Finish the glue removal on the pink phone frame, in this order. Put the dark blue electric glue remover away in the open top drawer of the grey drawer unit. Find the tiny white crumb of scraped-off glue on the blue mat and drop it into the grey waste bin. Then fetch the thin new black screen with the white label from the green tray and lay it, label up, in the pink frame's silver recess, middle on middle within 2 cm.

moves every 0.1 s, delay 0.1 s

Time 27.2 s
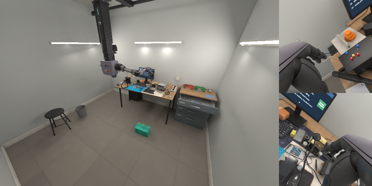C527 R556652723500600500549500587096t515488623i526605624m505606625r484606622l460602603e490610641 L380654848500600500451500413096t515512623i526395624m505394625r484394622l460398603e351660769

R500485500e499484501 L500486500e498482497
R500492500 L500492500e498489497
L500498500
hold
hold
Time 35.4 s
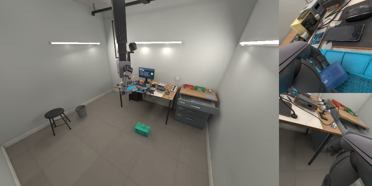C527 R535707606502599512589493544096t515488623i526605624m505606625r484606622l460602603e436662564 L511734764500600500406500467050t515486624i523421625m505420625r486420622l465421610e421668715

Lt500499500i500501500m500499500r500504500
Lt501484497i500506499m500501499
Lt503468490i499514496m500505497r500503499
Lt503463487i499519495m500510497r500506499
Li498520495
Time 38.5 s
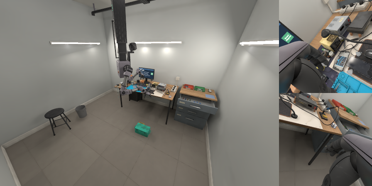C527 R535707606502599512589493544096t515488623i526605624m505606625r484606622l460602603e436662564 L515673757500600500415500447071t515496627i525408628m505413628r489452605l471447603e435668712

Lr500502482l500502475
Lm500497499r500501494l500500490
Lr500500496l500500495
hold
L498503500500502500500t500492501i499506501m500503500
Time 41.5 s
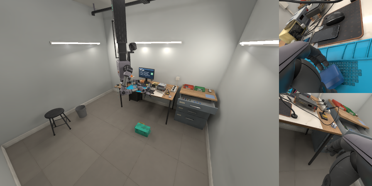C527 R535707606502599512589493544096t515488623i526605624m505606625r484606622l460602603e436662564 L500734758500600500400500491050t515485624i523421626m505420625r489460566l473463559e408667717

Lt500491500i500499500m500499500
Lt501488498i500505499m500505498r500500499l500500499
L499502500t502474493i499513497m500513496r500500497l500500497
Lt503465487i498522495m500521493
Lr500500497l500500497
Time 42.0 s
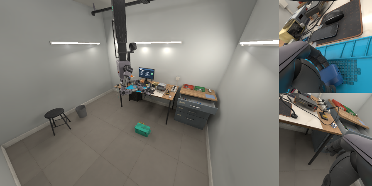C527 R535707606502599512589493544096t515488623i526605624m505606625r484606622l460602603e436662564 L500735758500600500400500491040t515479624i523425625m505424625r489460564l473463557e409667716

Lt504462486i498523494m500523493r500500497l500500498
Ll500500498
Lm500522493r500500497l500500498
hold
Li498520495m500521493r500499497l500499498
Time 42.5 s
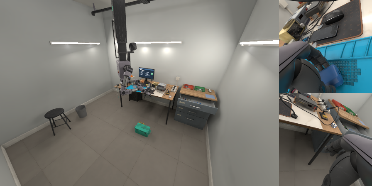C527 R535707606502599512589493544096t515488623i526605624m505606625r484606622l460602603e436662564 L501735757500600500400500491039t515480624i523427625m505425625r489460560l473463554e409667716

L499500500t504463487m500520494l500499498
L499492500
L499484501t504465487i498519495r500499499l500499499
L500477501t504465488m500519493
L500473501t504466488i499518495r500499499l500499499
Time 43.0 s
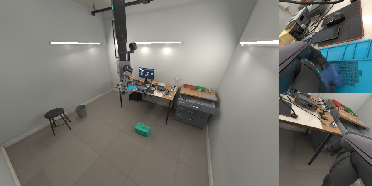C527 R535707606502599512589493544096t515488623i526605624m505606625r484606622l460602603e436662564 L500731758500600500400500491039t514480624i523426625m505425626r488459557l473461552e408667717

L501466500t504467489r500499499l500499499
L501458500
L503450500500498500500
L507447499500495500500t504465488m500518494
L512445498500492500500
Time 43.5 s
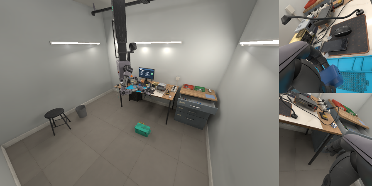C527 R535707606502599512589493544096t515488623i526605624m505606625r484606622l460602603e436662564 L501709758500600500401500489039t515480624i523427625m505425625r488457556l472460551e403665722

L517445498499490500500
L520446498499488500500
L522446498500486500500
L521451497500487500500
L518457497500488501500
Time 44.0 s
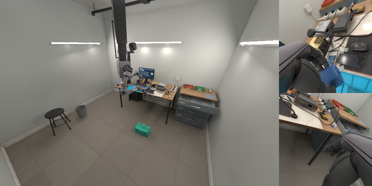C527 R535707606502599512589493544096t515488623i526605624m505606625r484606622l460602603e436662564 L510681756501600500405501468039t515480624i523427625m505425625r488457556l472460551e417667721

L515464498500490501500
L512472498500493500500
L506486499500496500500
L502495500
hold
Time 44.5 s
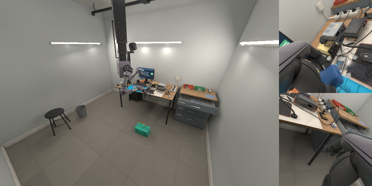C527 R535707606502599512589493544096t515488623i526605624m505606625r484606622l460602603e436662564 L516667755501600499411500455039t515480624i523427625m505425625r488457556l472460551e436667716

hold
hold
B502494499
B507484496
B513471493
B518460491
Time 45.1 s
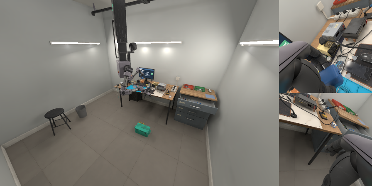C527 R536708604502599512590493544096t515488623i526605624m505606625r484606622l460602603e437662562 L518667754500600500410500456039t515480624i523427625m505425625r488457556l472460551e439667714

B522450489
B524445488
B526441487
B525444487
B523447487
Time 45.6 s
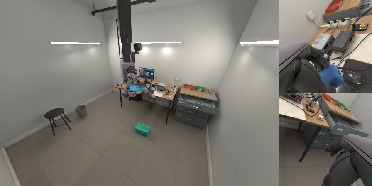C527 R556707578503599512591493540096t515488623i526605624m505606625r484606622l460602603e454662541 L543667728501600499409500460039t515480624i523427625m505425625r488457556l472460551e462667693

B520453489
B516463492
B512473494
B506486496
B503495498
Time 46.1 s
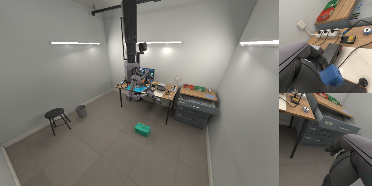C527 R571707555503599512593493537096t515488623i526605624m505606625r484606622l460602603e468662522 L564667706500600500407500463039t515480624i523427625m505425625r488457556l472460551e481667673

B505498499
B511495498
B517490496
B523486494
B529483493
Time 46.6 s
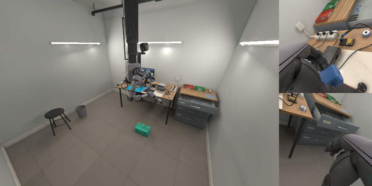C527 R575708553503599512593493536096t515488623i526605624m505606625r484606622l460602603e472662520 L570667704500600500407500464039t515480624i523427625m505425625r488457556l472460551e487667671

B535480491
B540477490
B544474489
B548472488
B551470487
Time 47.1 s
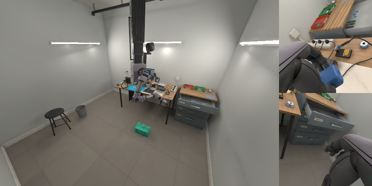C527 R592708545504599511594493533096t515488623i526605624m505606625r484606622l460602603e491662515 L591667696500600500406500467039t515480624i523427625m505425625r488457556l472460551e511667665

B555468486
B558467485
B561465484
B562464484
B563463484
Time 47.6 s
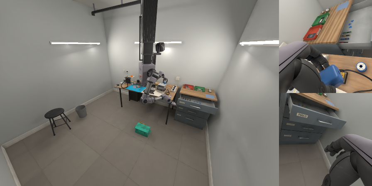C527 R625707528504599511596493528096t515488623i526605624m505606625r484606622l460602603e520662505 L633667679500600500404500472039t515480624i523427625m505425625r488457556l472460551e547667654

B563463484
B564462484
B564463484
B563463484
B561465484
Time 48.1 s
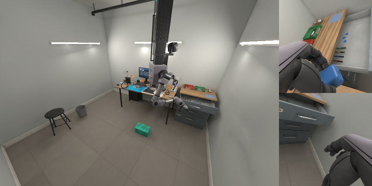C527 R659707508505599511597493522096t515488623i526605624m505606625r484606622l460602603e552662491 L675667658500600499402500478039t515480624i523427625m505425625r488457556l472460551e589667639

B559466485
B556468486
B552469487
B549471487
B545474489
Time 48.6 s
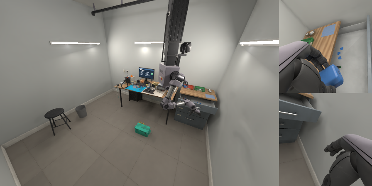C527 R688708489506599511598493517096t515488623i526605624m505606625r484606622l460602603e581662478 L713667638500600500401500483039t515480624i523427625m505425625r488457556l472460551e625667623

B542476490
B536479491
B531482492
B526485493
B520489495
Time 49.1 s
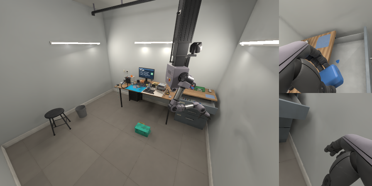C527 R707707474506599510599493513096t515488623i526605624m505606625r484606622l460602603e600662467 L738667622500600499401500487039t515480624i523427625m505425625r488457556l472460551e650667611

B514492496
B508496498
hold
hold
hold
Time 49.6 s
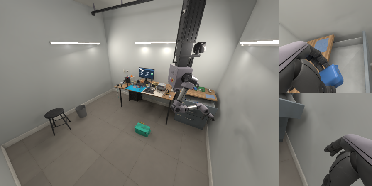C527 R713707470506599510599493512096t515488623i526605624m505606625r484606622l460602603e606662464 L746667617500600499401500488039t515480624i523427625m505425625r488457556l472460551e657667607

hold
hold
hold
L502510503500497500500
L504522506500494500500
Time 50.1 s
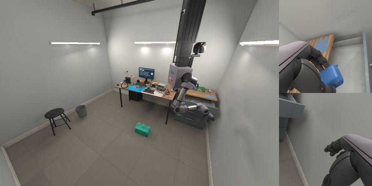C527 R713707470506599510599493512096t515488623i526605624m505606625r484606622l460602603e605662464 L745667618500600499401500488039t515480624i523427625m505425625r488457556l472460551e657667607

L507534510500492500500
L509541513501489500500
L510547515501487500500
L510550514501487500500t505464488i499517496m500519493
L509552513501488499500
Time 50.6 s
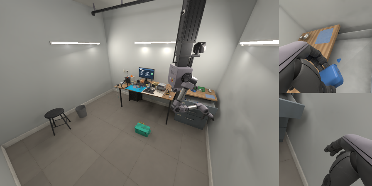C527 R713707470506599510599493512096t515488623i526605624m505606625r484606622l460602603e606662464 L749685623500600499404499472039t515480624i523427625m505425625r488457556l472460551e652668606

L508552512501489499500
L507554511500490499500
L506553508501493499500
L504554505501495500500
L502553502
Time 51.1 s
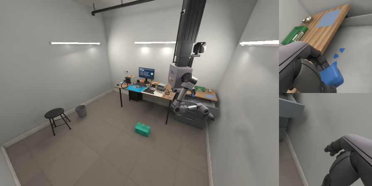C527 R713707470506599510599493512096t515488623i526605624m505606625r484606622l460602603e605662464 L753713629500600500411500455039t516480624i523427625m505426625r488457556l472460551e651668604

L501554501500499499500
L501552500
L500548499
L501540499
L501533500
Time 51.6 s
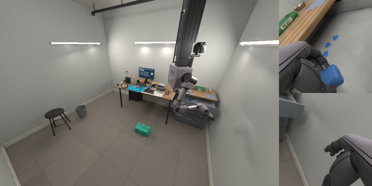C527 R713707470506599510599493512096t515488623i526605624m505606625r484606622l460602603e605662464 L754741630500600500412500453039t516480624i523427625m505426625r488457556l472460551e657667602

L501526500
L500520500
L500516500t503465488
L500509500
hold
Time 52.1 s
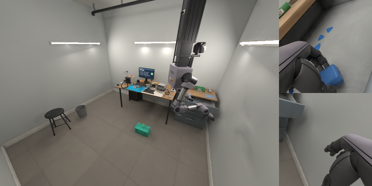C527 R713707470506599510599493512096t515488623i526605624m505606625r484606622l460602603e605662464 L754755630500600500412500453039t516480624i523427625m505426625r488457556l472460551e665665602

hold
hold
L500500501t501481496i500509499m500510498
Lt501500500i500501500m500501500
Lt500501500i500499500m500499500
hold
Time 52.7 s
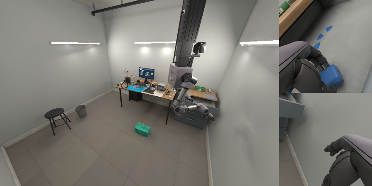C527 R713707470506599510599493512096t515488623i526605624m505606625r484606622l460602603e606662464 L754756630500600500412500453041t516481625i523426626m505425626r488457556l472460551e666664602

Lt500499500i500499500m500499500
Lt500500499i500499500m500499500
Lt500504500i500495500m500495500
Lt500509500i501492500m500493500r500502505l500501504
Lt499510500i501490500m500490500r500501505
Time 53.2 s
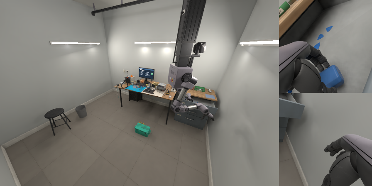C527 R713707470506599510599493512096t515488623i526605624m505606625r484606622l460602603e606662464 L754756630500600500412500453049t516485624i523422626m505420626r488458556l472460551e666664602

Lt499506500i501494500m500494500r500500506l500501504
Lt500502500i500498500m500498500r500501505l500501505
Lr500501505
L501494500t500499500r500501503l500501503
L501484500
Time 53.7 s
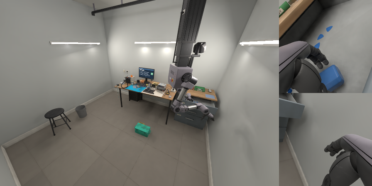C527 R713707470506599510599493512096t515488623i526605624m505606625r484606622l460602603e605662464 L754755630500600500412500453064t515493624i524414626m505414626r489460565l473462558e666664602

L500472500
L499461500
L499452500
L500448500
L500447500
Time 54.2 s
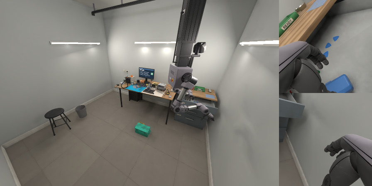C527 R713707470506599510599493512096t515488623i526605624m505606625r484606622l460602603e606662464 L754736630501600500412501453063t515492624i524415626m505414626r489460566l473462559e656667602

L499447500
L494446499
L487449498
L478453497500501501500
L470457497
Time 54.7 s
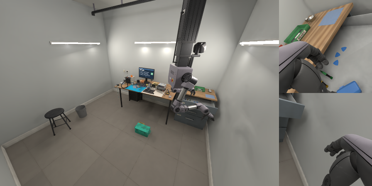C527 R713707470506599510599493512096t515488623i526605624m505606625r484606622l460602603e606662464 L750708629501600500412501453063t515492624i524415626m505414626r489460566l473462559e649669604

L463462496500502501500
L458467495
L457471495500502501500
L461476496500502501500
L467479496
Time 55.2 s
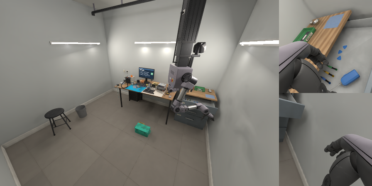C527 R713707470506599510599493512096t515488623i526605624m505606625r484606622l460602603e606662464 L729689627501600501410501456063t515492624i524415626m505414626r489460566l473462559e633669607

L475484497
L484489498499501500500
hold
L499499501500500501500
hold
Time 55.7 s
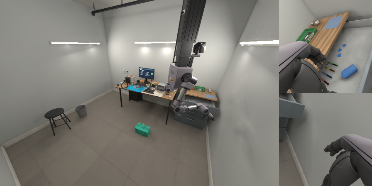C527 R713707470506599510599493512096t515488623i526605624m505606625r484606622l460602603e606662464 L720683626500600500409500457063t515492624i524415626m505414626r489460566l473462559e623668609

hold
Li500499500m500502499
Lt500505501i501494501m500514495
Lt500512501i501487501m500533479
Lt500517499i501485499m500537462
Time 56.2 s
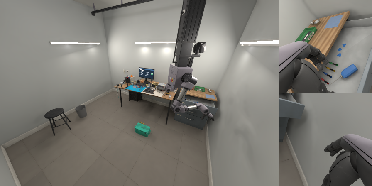C527 R713707470506599510599493512096t515488623i526605624m505606625r484606622l460602603e605662464 L720683626500600500410500457063t515495625i524410626m505424622r489460566l473462559e624668609

Lt500514498i501488498m500524458
Lt500508498m500509472
hold
Lm500501496
hold
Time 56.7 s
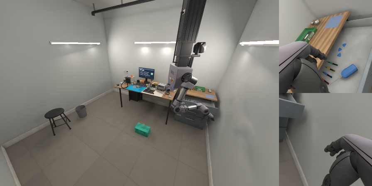C527 R713707470506599510599493512096t515488623i526605624m505606625r484606622l460602603e605662464 L720683626500600500410500457070t515512623i526397625m505456575r489460566l473462559e624668609

B498502502
B493506508
B485513517
L498500501 B476520526
B469526534
B463531541
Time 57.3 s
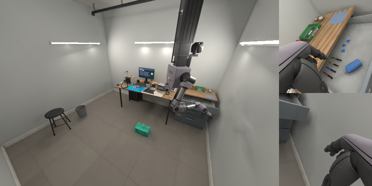C527 R711707479506599511598493516096t515488623i526605624m505606625r484606622l460602603e603662468 L710683634500600500412500453070t515512623i526397625m505457574r489460566l473462559e615668614

B457535547
B453538552
B449541556
B446542559
B445543560
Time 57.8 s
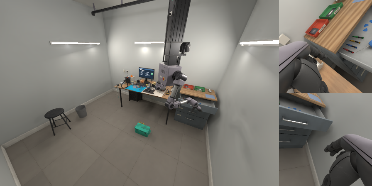C527 R696707512504599511594493533096t515488623i526605624m505606625r484606622l460602603e592662483 L668683665500600500421500438070t515512623i526397625m505457574r489460566l473462559e577668628

B447542559
B448542558
B451539554
B456535548
B461532543
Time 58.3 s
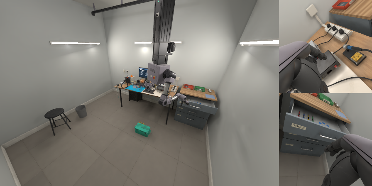C527 R669708548501599512585493553096t515488623i526605624m505606625r484606622l460602603e575662497 L609683691500600500436500423070t515512623i526397625m505457574r489460566l473462559e530668636

B467527537
B475521529
B483514519
B491508510
B497505504
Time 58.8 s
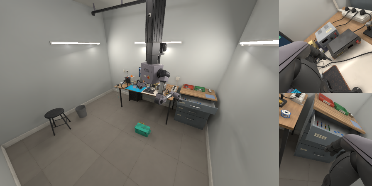C527 R651708565500599512577493563096t515488623i526605624m505606625r484606622l460602603e564662503 L574683700500600500446500416070t515512623i526397625m505457574r489460566l473462559e502668635

B497508503
B492517505
B487527508
B483536511
B479544514
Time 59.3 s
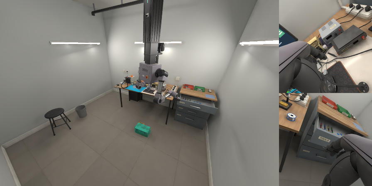C527 R645707571499599512576493564096t515488623i526605624m505606625r484606622l460602603e558662507 L565683704500600500448500415070t515512623i526397625m505457574r489460566l473462559e494668638

B476550516
B473556517
B472559518
B470562520
B470563520
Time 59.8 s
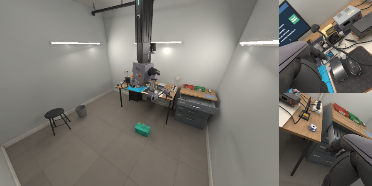C527 R620707592499599512572493569096t515488623i526605624m505606625r484606622l460602603e537662523 L532683720500600500453500412070t515512623i526397625m505457574r489460566l473462559e465668650

B470562519
B471560519
B472558519
B475552517
B478546515
